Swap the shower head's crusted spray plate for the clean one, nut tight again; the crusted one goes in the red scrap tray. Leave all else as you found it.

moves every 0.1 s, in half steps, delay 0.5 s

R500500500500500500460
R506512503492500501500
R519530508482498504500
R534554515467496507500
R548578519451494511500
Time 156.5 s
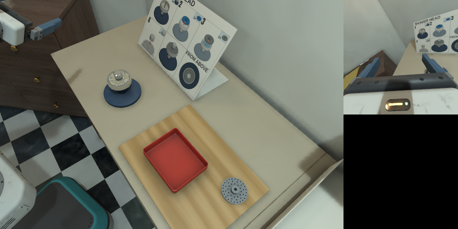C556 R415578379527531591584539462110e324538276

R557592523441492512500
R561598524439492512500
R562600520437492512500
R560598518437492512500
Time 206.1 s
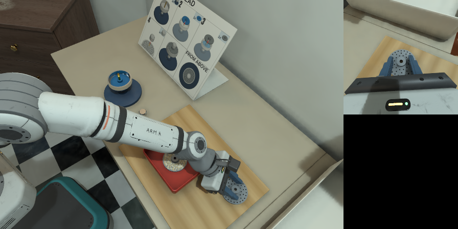C556 R547671295566570472461500408040e433578302

hold
hold
R496476502500498500500
R493450509500496500500
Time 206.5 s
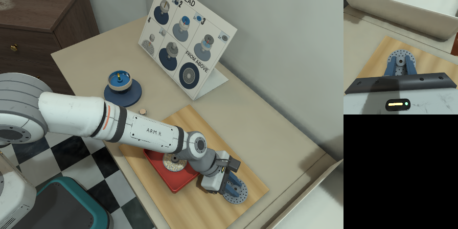C556 R548671295566570472461500408022e433578302

R484426518500494500500
R473424529500494500500
R454440547500490500500
R436462565500488502500
R425476576500486502500
R420480580500486500500
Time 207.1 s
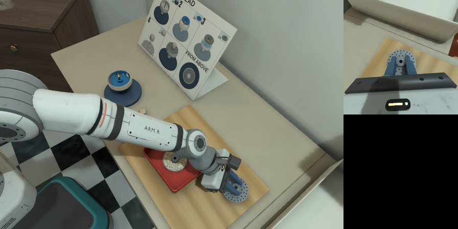C556 R546664296566570473462500407022e429572302

R416482583500484500500
R416484583500484500500
R418484583500486502500
R418482583500486502500
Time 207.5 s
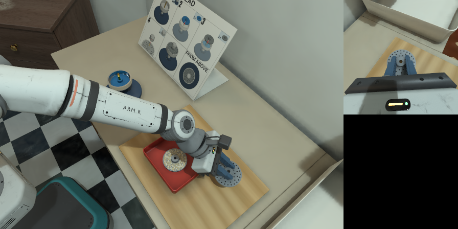C556 R536653307568570478469500405022e418561306

R418482583500486502500
R418482583500484500500
R418484583500484500500
R418484583502486500500
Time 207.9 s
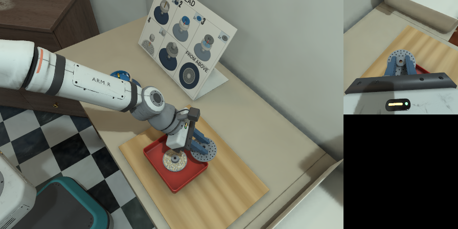C556 R519650324570570486480500402022e405552311

R418482583502486502500
R418482583500484502500
R418484583500484500500
R416486585500484500500
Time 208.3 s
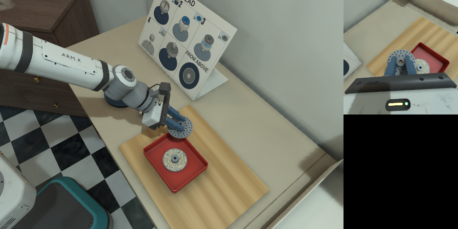C556 R502646341571570493491499400022e393546315

R416488585500482500500
R416492585500480502500
R418496585500480502500
R418500583500478500500
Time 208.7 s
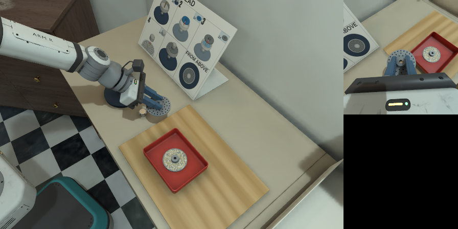C556 R487643357571570500500500400022e385543317

R423504576500478500500
R434506567502480500500
R458514544502488502500
R478520522500494502500
